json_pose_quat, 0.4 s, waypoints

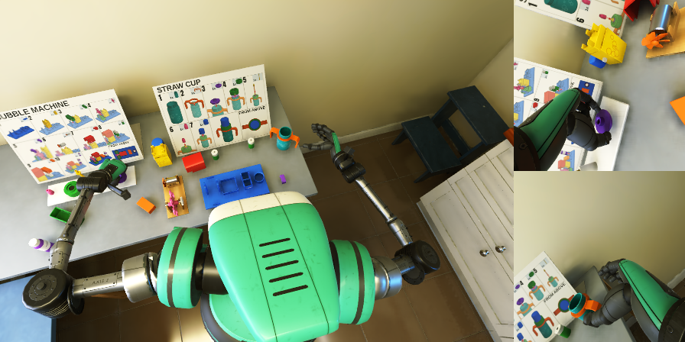R 605 -144 922, 33 91 -24, 94 -34 0, 82, tips 15 -2 124, 21 95 125, 4 95 125, -12 96 122, -28 96 106. L 403 587 842, 8 33 -94, -97 25 0, 27, tips 15 -17 124, 15 -75 125, 6 -44 66, -9 -40 58, -21 -39 53. Base. Camera -17 16 1849, 44 3 -90, 8 -100 0
{"right": {"position": [0.605, -0.144, 0.922], "rotation": [0.355, -0.646, -0.451, -0.503], "gripper": 0.082, "thumb": [0.015, -0.002, 0.124], "index": [0.021, 0.095, 0.125], "middle": [0.004, 0.095, 0.125], "ring": [-0.012, 0.096, 0.122], "little": [-0.028, 0.096, 0.106]}, "left": {"position": [0.403, 0.587, 0.842], "rotation": [0.137, -0.602, 0.779, 0.109], "gripper": 0.027, "thumb": [0.015, -0.017, 0.124], "index": [0.015, -0.075, 0.125], "middle": [0.006, -0.044, 0.066], "ring": [-0.009, -0.040, 0.058], "little": [-0.021, -0.039, 0.053]}, "base": [0.000, 0.000, 0.000]}

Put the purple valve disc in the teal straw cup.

{"right": {"position": [0.605, -0.145, 0.922], "little": [-0.027, 0.096, 0.107]}, "left": {"position": [0.420, 0.541, 0.928], "rotation": [0.148, -0.532, 0.828, 0.096], "gripper": 0.012, "thumb": [0.016, -0.035, 0.121], "index": [0.017, -0.057, 0.121], "middle": [0.006, -0.044, 0.063], "ring": [-0.010, -0.041, 0.057], "little": [-0.021, -0.040, 0.051]}}
